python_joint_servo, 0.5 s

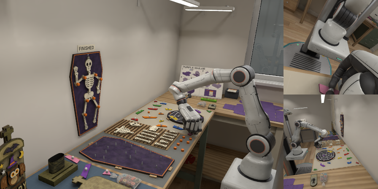R joints 7 18 100 -35 122 148, 452 -42 4, 0 0 -100, -95 32 0, 0, tips 25 52 154, 26 80 156, 9 61 98, -14 57 88, -30 57 79. Torso joints 306. Base. Camera -26 1282 641, 52 -81 -28, -83 -56 5
arm.servo_j([0.122, 0.313, 1.739, -0.616, 2.137, 2.589])
arm.gripper.move(0.000)
arm.move_thumb(0.025, 0.052, 0.154)
arm.move_index(0.026, 0.080, 0.156)
arm.move_middle(0.009, 0.061, 0.098)
arm.move_ring(-0.014, 0.057, 0.088)
arm.move_little(-0.030, 0.057, 0.079)
torso.move(0.306)
base.move(0.000, 0.000, 0.000)

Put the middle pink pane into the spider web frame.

arm.servo_j([0.122, 0.304, 1.724, -0.638, 2.174, 2.571])
arm.move_thumb(0.025, 0.055, 0.153)
arm.move_index(0.027, 0.077, 0.154)
arm.move_middle(0.009, 0.062, 0.090)
arm.move_ring(-0.015, 0.059, 0.080)
arm.move_little(-0.030, 0.059, 0.073)
